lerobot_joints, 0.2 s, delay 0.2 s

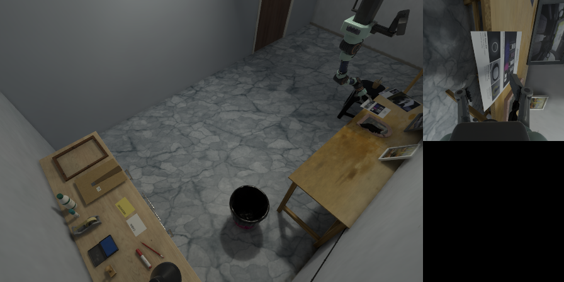R joints -78 11 60 -59 -68 9, 271 373 676, 82 2 -57, 57 1 82, 65. Torso joints 245. Base. Camera 632 -1898 2248, -48 38 -79, 63 78 -1
{"j1.pos": -77.7, "j2.pos": 10.9, "j3.pos": 59.6, "j4.pos": -59.2, "j5.pos": -68.1, "j6.pos": 9.4, "grip.pos": 68, "t1.pos": 245.5, "forward.pos": 0.0, "left.pos": 0.0, "turn_left.pos": 0.0}

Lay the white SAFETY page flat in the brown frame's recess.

{"j1.pos": -77.6, "j2.pos": 10.8, "j3.pos": 59.6, "j4.pos": -59.2, "j5.pos": -67.9, "j6.pos": 9.3, "grip.pos": 26, "t1.pos": 245.5, "forward.pos": 0.0, "left.pos": -0.1, "turn_left.pos": 0.0}
